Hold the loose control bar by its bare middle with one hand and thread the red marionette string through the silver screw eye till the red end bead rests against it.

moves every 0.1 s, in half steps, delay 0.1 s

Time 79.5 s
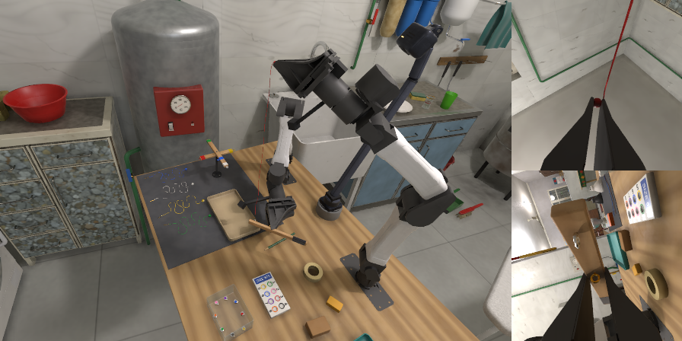C540 R526686393516514402506599515017 L511556403423452541453500412008

hold
hold
hold
hold
hold
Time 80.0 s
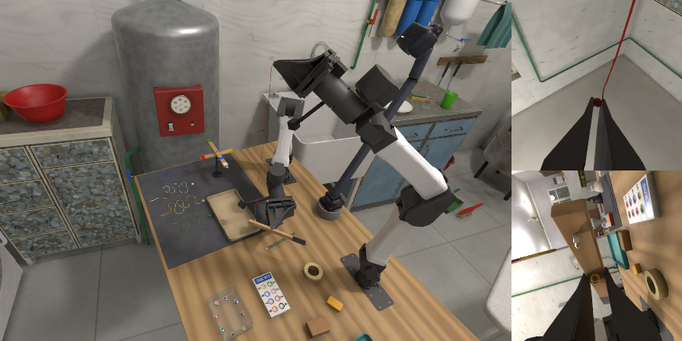C540 R526686393516514402506599515017 L511556403423452541453500412008

hold
hold
hold
L508498497
L508502497
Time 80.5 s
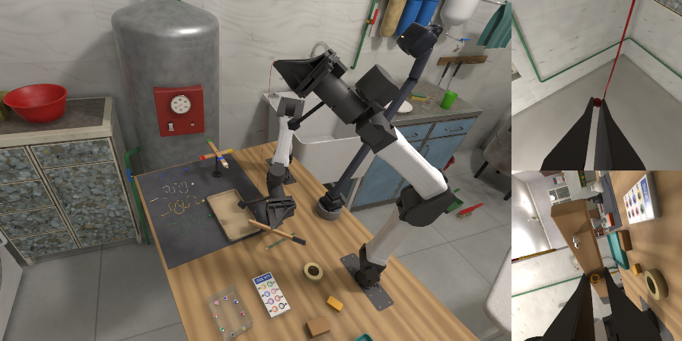C540 R526686393516514402506599515017 L511556403423452541453500412008

L506508498
L504512499
L506516498
L506518498
L507520500
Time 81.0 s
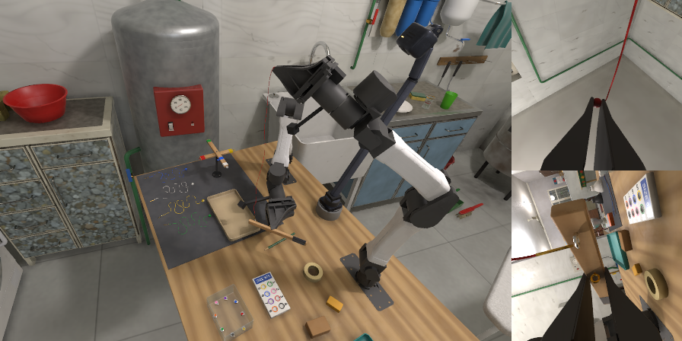C540 R526686393516514402506599515017 L511559403423452541453500412008

L506520498
L505520496
L506518498
L506512498
L506508498
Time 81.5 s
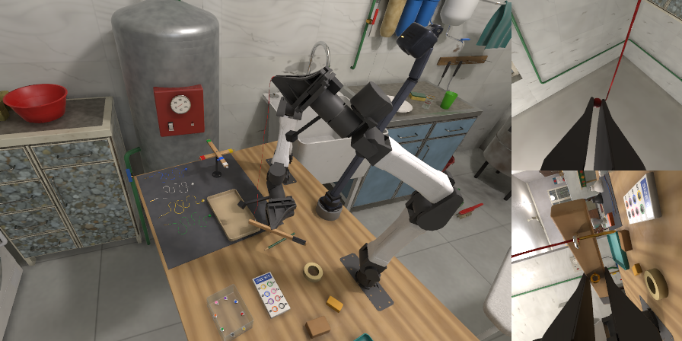C540 R526686393516514402506599515017 L511565403423452541453500412008

hold
hold
hold
hold
hold
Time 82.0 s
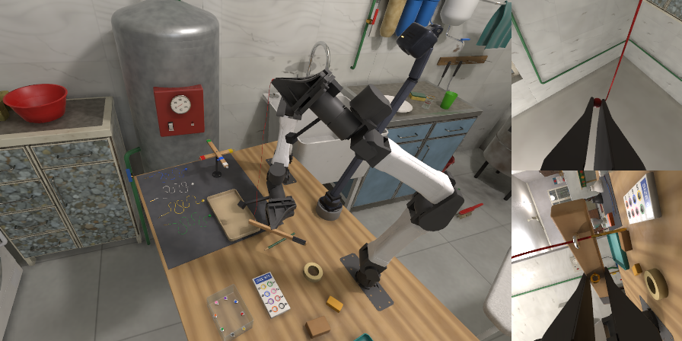C540 R526686393516514402506599515017 L511566403423452541453500412008

hold
hold
hold
hold
hold
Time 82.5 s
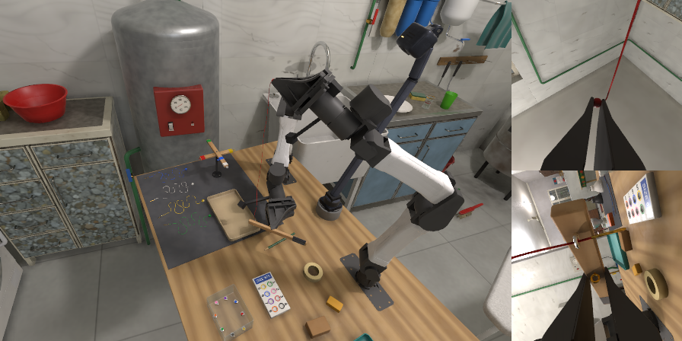C540 R526686393516514402506599515017 L511566403423452541453500412008

hold
hold
hold
hold
hold
